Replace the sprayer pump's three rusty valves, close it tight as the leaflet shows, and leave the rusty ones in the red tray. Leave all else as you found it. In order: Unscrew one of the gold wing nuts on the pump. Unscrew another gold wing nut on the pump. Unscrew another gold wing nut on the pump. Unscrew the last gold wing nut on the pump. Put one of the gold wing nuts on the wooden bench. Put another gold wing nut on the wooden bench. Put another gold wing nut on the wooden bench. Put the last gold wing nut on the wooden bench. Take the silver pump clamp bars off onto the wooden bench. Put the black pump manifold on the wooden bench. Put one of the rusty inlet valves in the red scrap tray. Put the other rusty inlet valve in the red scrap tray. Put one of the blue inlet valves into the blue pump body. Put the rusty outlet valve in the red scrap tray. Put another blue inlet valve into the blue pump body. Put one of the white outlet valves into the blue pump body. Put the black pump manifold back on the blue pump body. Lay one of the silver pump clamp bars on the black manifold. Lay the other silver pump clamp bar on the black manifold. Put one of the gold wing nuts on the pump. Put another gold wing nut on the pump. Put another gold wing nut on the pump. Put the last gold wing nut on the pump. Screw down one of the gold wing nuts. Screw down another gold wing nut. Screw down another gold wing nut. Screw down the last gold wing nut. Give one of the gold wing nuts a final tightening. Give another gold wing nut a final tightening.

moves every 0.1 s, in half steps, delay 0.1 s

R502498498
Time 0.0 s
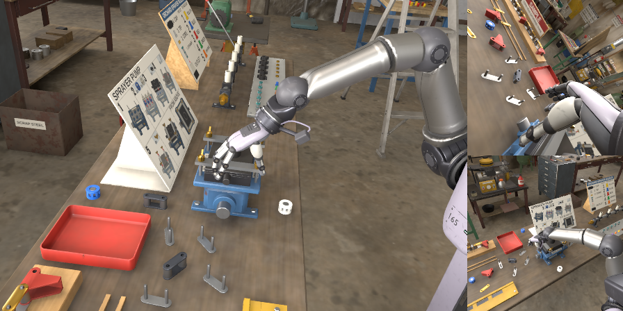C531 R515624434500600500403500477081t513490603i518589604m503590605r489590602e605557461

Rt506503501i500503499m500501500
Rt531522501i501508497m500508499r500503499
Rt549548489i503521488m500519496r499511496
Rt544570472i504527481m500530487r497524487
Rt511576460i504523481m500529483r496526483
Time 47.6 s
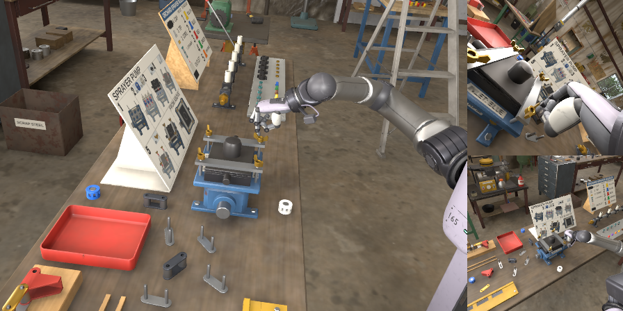C531 R527628489475597505405474518000t518537568i515538604m505536563r492534555e617612530

R506500454
R524498461
R535498472i499503501
R541498488i500502501
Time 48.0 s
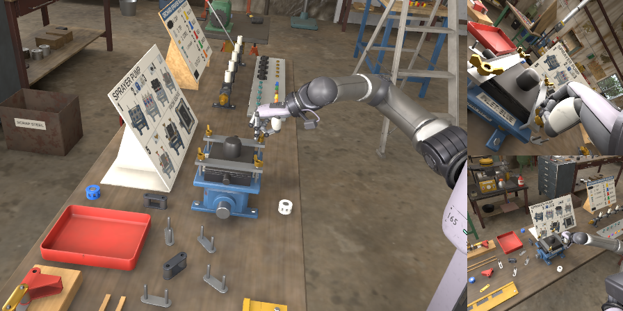C531 R527629483475597505405474518000t518537568i514541605m505536563r492534555e614608529

R542498504i500501500
R535498520i500497499
R526498533
R510500539i500498499
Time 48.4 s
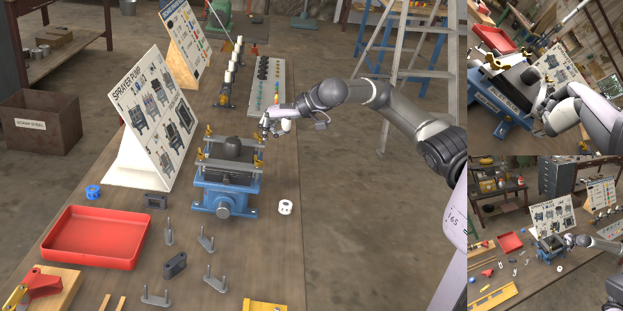C531 R533628484474597505405474517000t518537568i514542605m505536563r492534555e617612530

R496498540
R482498533i500499500
R473498525
R477498515
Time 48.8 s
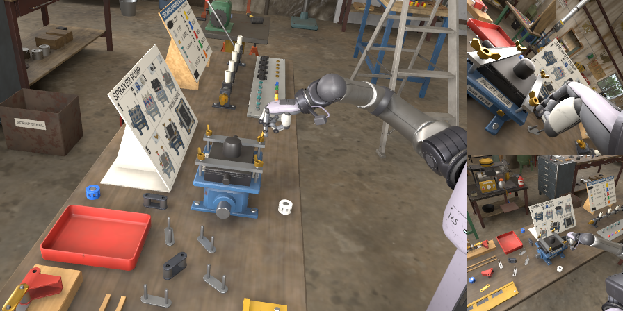C531 R533628490474597504405474517000t518537568i514541605m505536563r492534555e620617532

hold
hold
hold
hold
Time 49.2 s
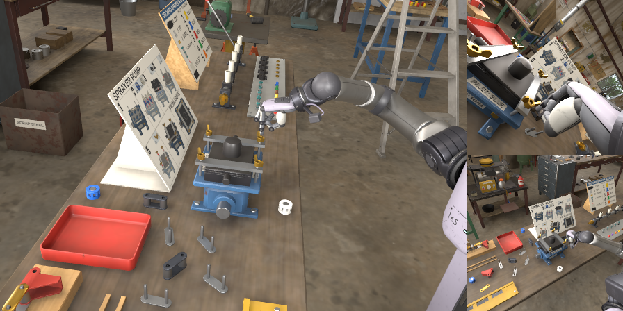C531 R530628491475597505405474517000t518537568i514540605m505536563r492534555e619616531

R504494496
R508486494
R510466494
R508452496
R504456496
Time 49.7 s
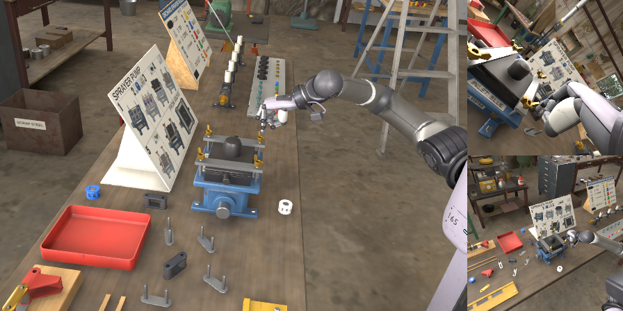C531 R531626491474597505405474518000t518537568i514540605m505536563r492534555e619616531

hold
R500486498
hold
hold
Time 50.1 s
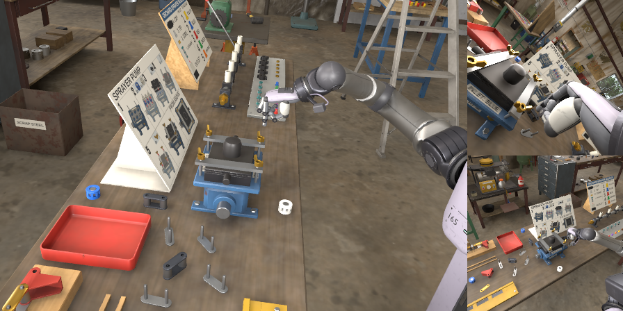C531 R531621491475597505405474517000t518537568i514540605m505536563r492534555e618613531

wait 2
Rt499500506i499507502m500500503
Rt498493524i500522504m499504519
Rt496472536i502538502m499519535
Rt496457529i505539498m501546537
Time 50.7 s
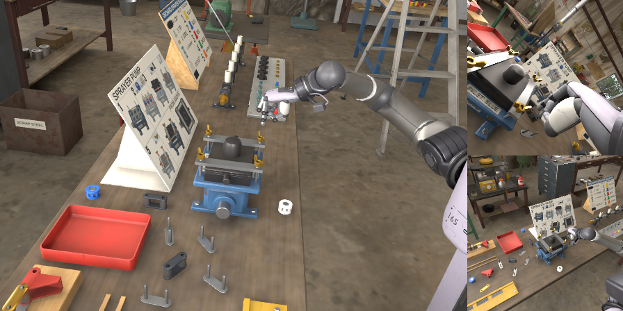C531 R531621491475597505405474517000t517537575i514547607m504536568r492534555e618613531

Rt497460514i505528496m502545524
Rt499474501i504516496m500534509
Rm500517500
Rt500496499
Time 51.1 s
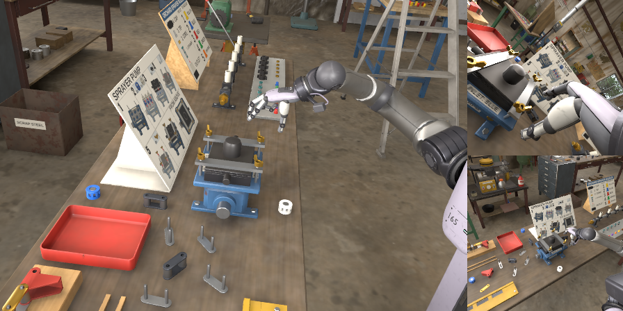C531 R531621491475597505405474517076t513494604i519583606m505582606r492534555e618613531

hold
hold
R500500496500496496500t500507501i500495500m500492500
R498500494500494492500t500511501i500491500m500487500
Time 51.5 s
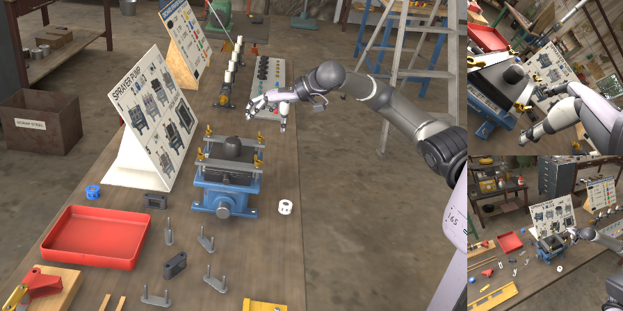C531 R531621491475597505405474517081t513490603i520585606m505589605r492534555e618613531

R496500492500492490500t500513500m500487500
R494498490498490490500t500512500m500487500
R494498490499490488500t499512500i501494499m500488500
R496498490499490488500t499513500i501491499m500488500
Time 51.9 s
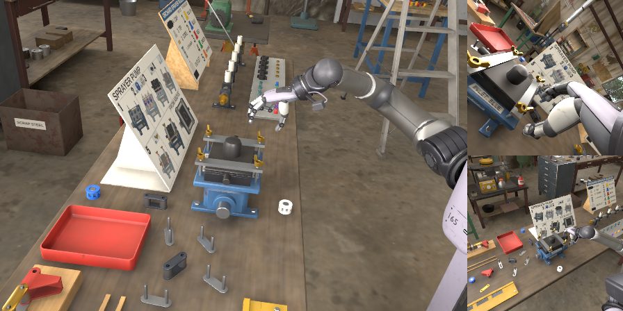C531 R531621490479598503403479513057t513505604i519576606m505573605r492534555e617611530

R496500492501490488500t500512500i500490499m500488500
R496500492501490488500t500509500i500488500m500495500
R496500492499490488500t500503500i500495500m500495500
R496500490499490488500t500502500i500496500
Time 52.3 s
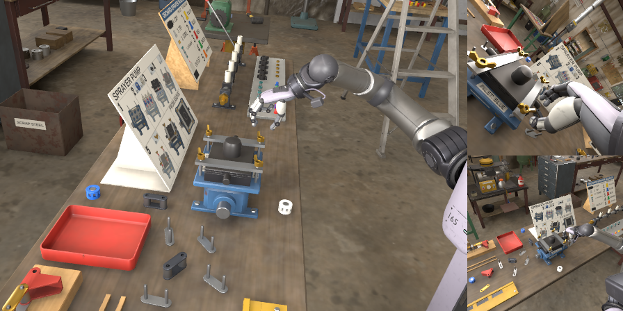C531 R530621489486599502401486508032t513518604i520563605m505561605r492534555e616609530

R494500490499490488500
R494502490498490490500t501507498i499496499m500496499r500500498
R494502492500490490500t500502500i500499500m500499500r500501500
R496504492499490488500t500507499i500497500m500497499r500500499
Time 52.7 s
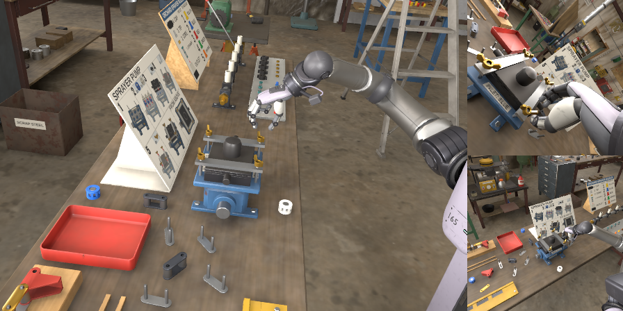C531 R530622488492600501400492503025t513521604i520559605m505558605r492534555e614606529

R496506492501490488500t500499500i500501500m500501500r500500501
R496510492499490488500t500497501i500500501m500502501
R498524492t500496501
R498534494
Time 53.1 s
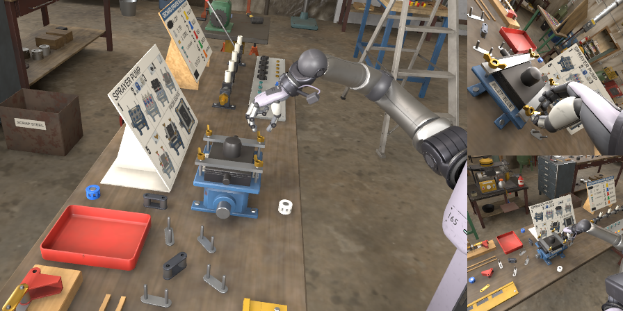C531 R529623487498600500400498497025t513521604i520560605m505558605r492534555e613604527

R500536496500498498500i500499500
R500530498t500505500i500494500m500495500
R500518498t500506500i500493500m500494500
R500510498i500493500m500494500
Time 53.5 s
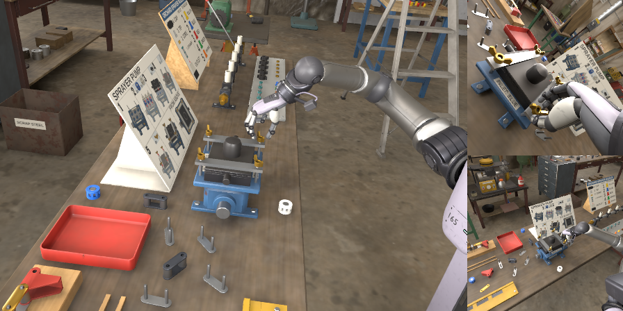C531 R529628486500600500400500496023t513522605i520557606m505557606r492534555e613605528

Rt500505500i500493500m500494500
Rt500505500i500493500m500494500
R502500498t500505500i500493500m500494500
Rt500503499i500496499m500498499
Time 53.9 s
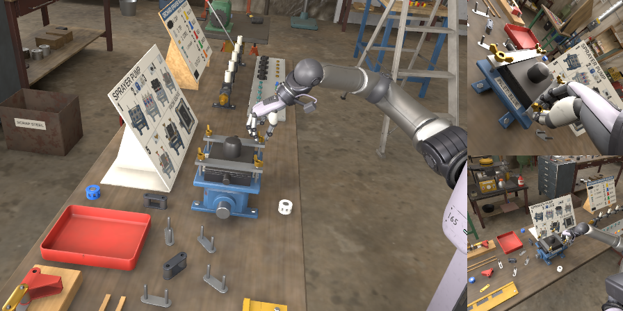C531 R529629486500600500400500496011t513526605i520549606m505551606r492534555e613605528

Rt501510496i499494497m500496497r500500499
Rt502516494i498492496m500493496r500500497
Rt502518493i498491496m500492496
hold
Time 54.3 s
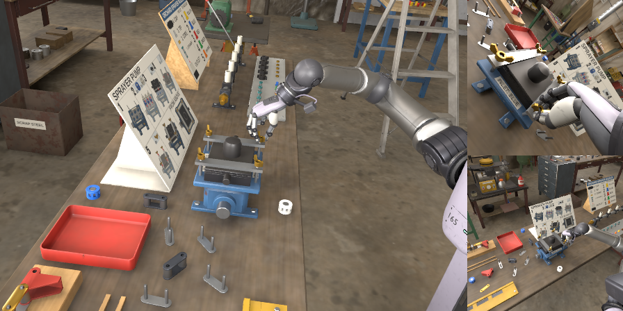C531 R529629486500600500400500496008t513528604i520548606m505550605r492534554e613606528

Rt502517494r500500498
Rm499492496r500500498
Rr500500498
hold
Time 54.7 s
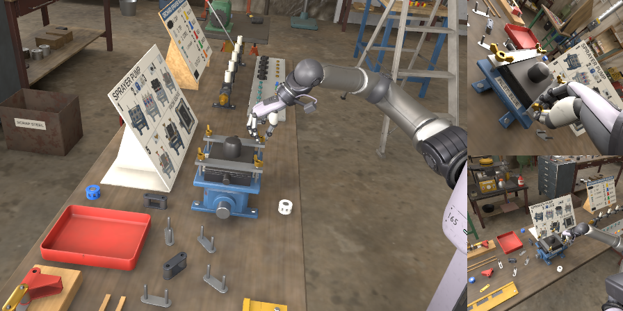C531 R529629486500600500400500496008t513528604i521548606m505550605r492534551e613606528

Rr500500498
hold
hold
R500476498r500501498
R504456498
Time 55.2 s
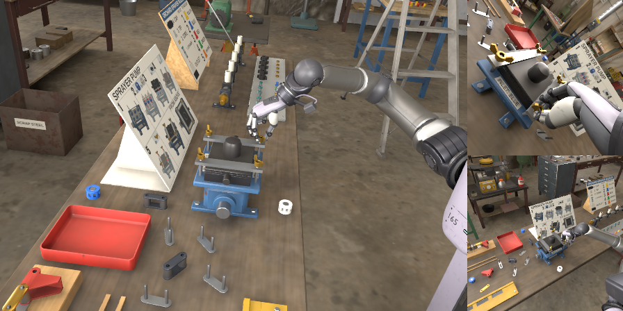C531 R529629486500600500400500496008t513528604i521547605m505550605r492534549e613606528

R516448503500504500500
R532456505500506500500
R547472512500510500500i497491496r500501499
R559484517500512500500
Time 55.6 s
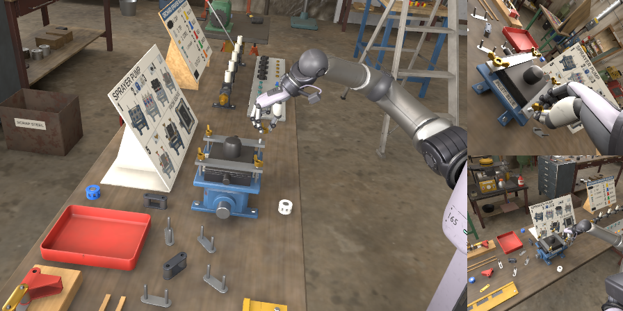C531 R532623487500600500400500498008t513528604i521547605m505549605r492535547e613604528

R567494519500514500500
R569502519500516500500
R563516517502514500500
R553532512502512498500
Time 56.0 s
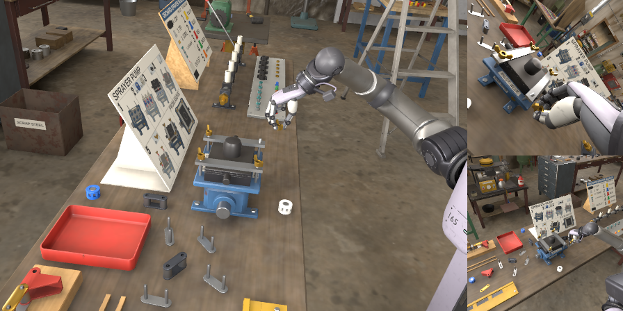C531 R542622490499600500400499505008t513528604i520548605m505549605r492536547e618611531

R536562508
R520590505500504498500e536564510
R510610500
R504620500
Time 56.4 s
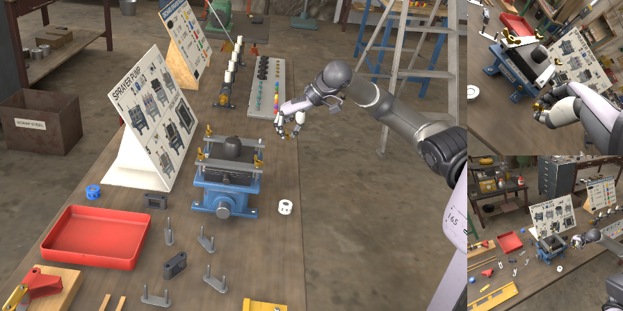C531 R547632492500600500400500509008t513528604i520548605m505549605r492536547e622621532

R502624498
R502624498
R502624498
R502616498
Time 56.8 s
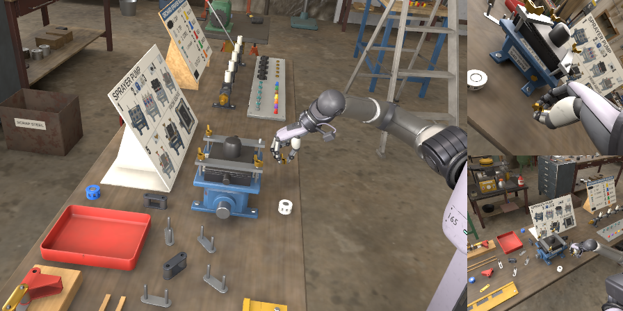C531 R547651492500600500400500510008t513528604i520548605m505549605r492536547e628629533

R502592498
R502562498t502513496i499493498m500494498
R500534498t501504499i500498499m500498499
R500518498t500499500i500501500m500501500
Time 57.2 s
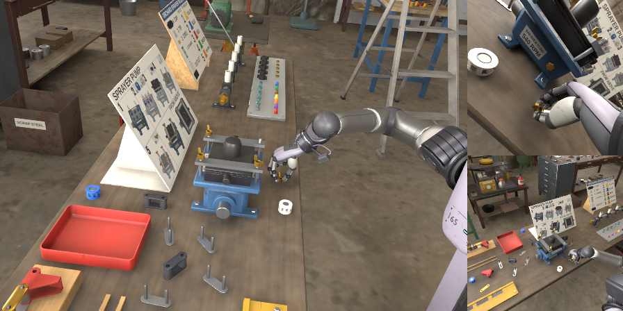C531 R548665492500600500400500509008t513528604i520548606m505550605r492536547e632633533

Rt500498500i499502500m500502500
Rt500497500i500503500m500503500
Rt500496500i500504500m500504500
Rt500493500i500510500m500508500r500499504
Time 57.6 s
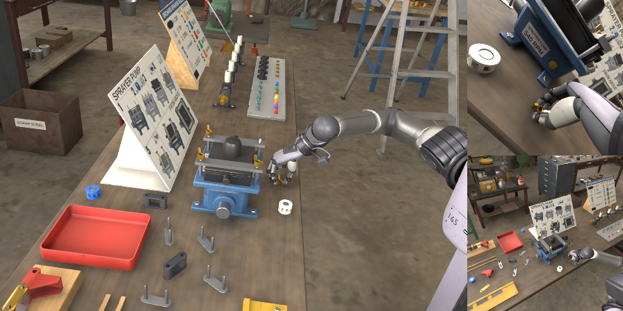C531 R547667492500600500400500509014t513525604i520551606m505552605r492536547e632633533

Rt500495500m500506500r500498506
Ri500508500r500498507
hold
Rr500500503
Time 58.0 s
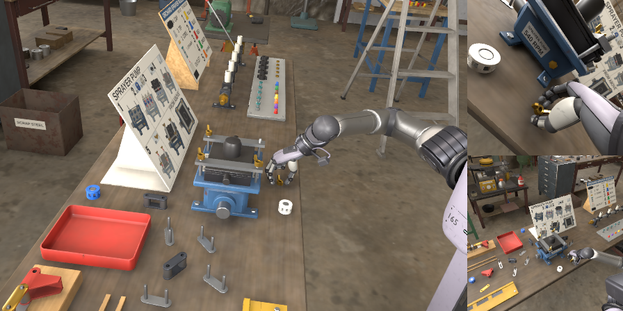C531 R548667492500600500400500509027t513520604i520560606m505559605r492534553e632633533

Re500488502
Ri500499500e502472506
Ri500498500r500500501e500464506
Re500462506
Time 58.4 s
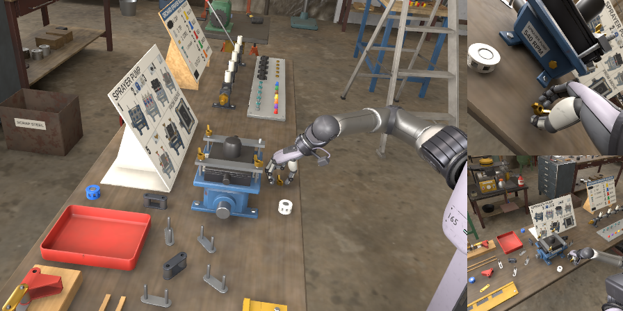C531 R547667492500600500400500510028t513519604i520561605m505559605r492534555e632632533

Re500460506
Re498462504
Re498462504
Re500466504
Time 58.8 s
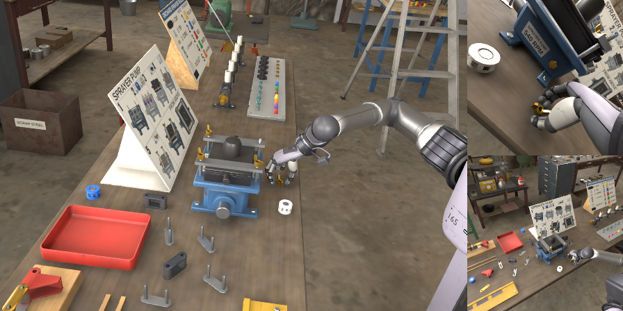C531 R548667492500600500400500510027t513519604i520559605m505559605r492534555e632626534

Re498472502
Re498472502
hold
hold
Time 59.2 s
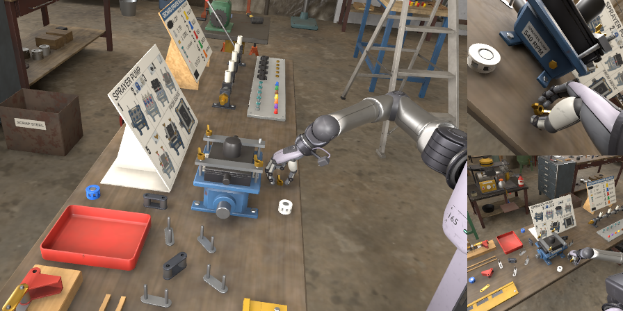C531 R547667492500600500400500509027t513519604i520559605m505559605r492534555e632621534

hold
hold
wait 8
R500458498
R500418498
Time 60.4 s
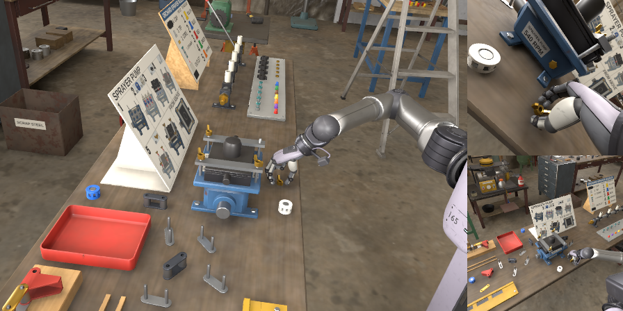C531 R547667492500600500400500509027t513519604i520559605m505559605r492534555e632619534

R500384498
R502372498
R502368498
R502368498
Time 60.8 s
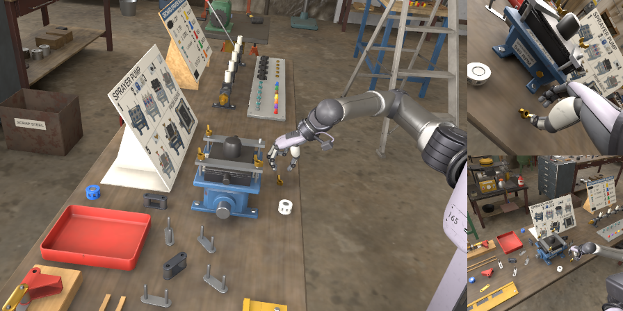C531 R547653492500600500400500510027t513519604i520559605m505559605r492534555e631619534

R500368496
R494372498
R472392495
R444418493500498500500
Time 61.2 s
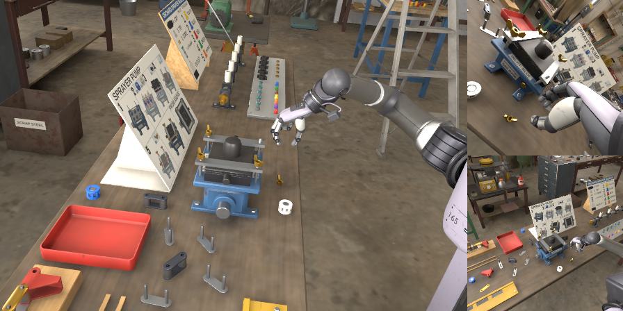C531 R547632492500600500400500510027t513519604i520559605m505559605r492534555e626617533

R408450494500496500500
R382474493500494500500
R366490492502494500500
R358498491502494502500
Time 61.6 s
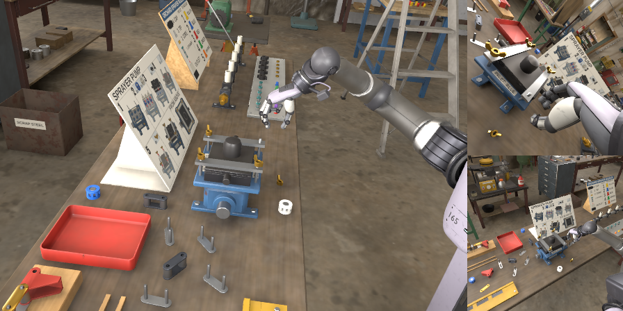C531 R536622491500600499400500508027t513519604i520559605m505559605r492534555e614611529

R356500491502494502500e405476438
R356502491502494502500e405478428
R360504492500494502500e408482420
R370510492500494502500e416484416
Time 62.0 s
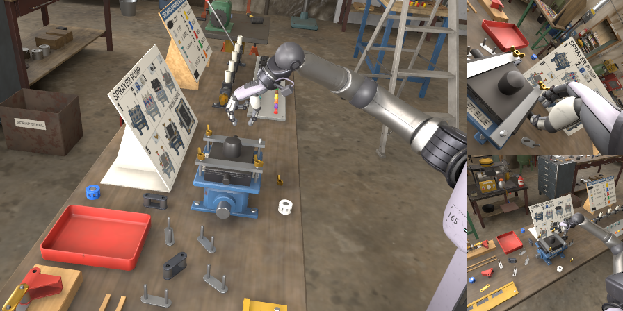C531 R514621490501600500400501504027t513519604i520559605m505559605r492534555e599607520

R402526493e439498435
R440542495
R472544499
R490534500t500504500i500495500m501496500
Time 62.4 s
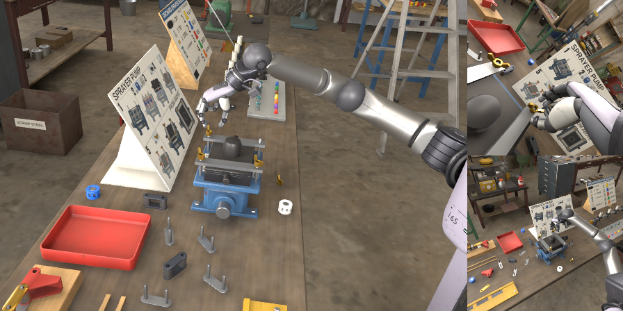C531 R497625489501600499400501502027t513519604i520559605m505559605r492534555e588605509

R498520500t500505500m501495500
R502510498i500494500m500495500
Rt500504500i500494500m500495500
Rt500504500i500494500m500495500
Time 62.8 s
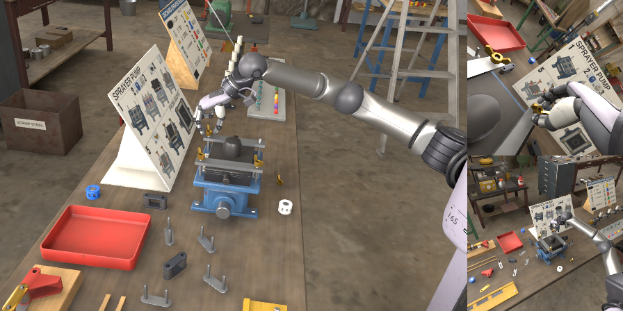C531 R495629489500600500400500502019t513523604i520555606m506554605r492534555e587607509

Ri500494500m500495500
Rt500504500i500494500m500494500
Rt500499500i500494500m500500499
Rt500505499i499497499m500497499
